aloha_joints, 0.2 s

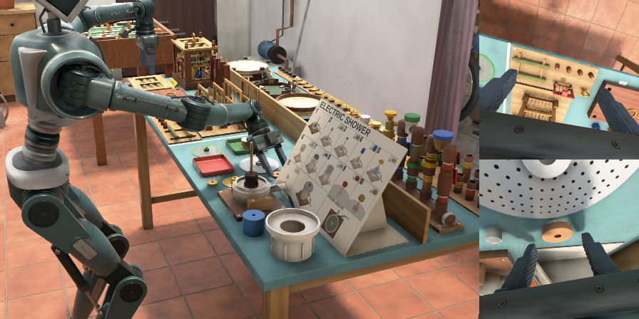R joints 71 14 -88 50 -139 91 -67, 625 -246 26, 20 -60 -77, 95 32 0, 60. L joints 109 71 -91 122 -75 101 -127, 360 294 253, 0 0 -100, 0 100 0, 110. Torso joints 384. Base. Camera -124 -1718 791, 35 84 -41, 92 -39 0
[1.909, 1.231, -1.594, 2.123, -1.317, 1.761, -2.225, 1.00, 1.247, 0.236, -1.545, 0.869, -2.431, 1.587, -1.163, 0.55, 0.384, 0.000, 0.000, 0.000]

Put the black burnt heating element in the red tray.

[1.909, 1.230, -1.593, 2.124, -1.317, 1.761, -2.224, 1.00, 1.283, 0.366, -1.545, 1.128, -2.418, 1.664, -1.155, 0.55, 0.384, 0.000, 0.000, 0.000]
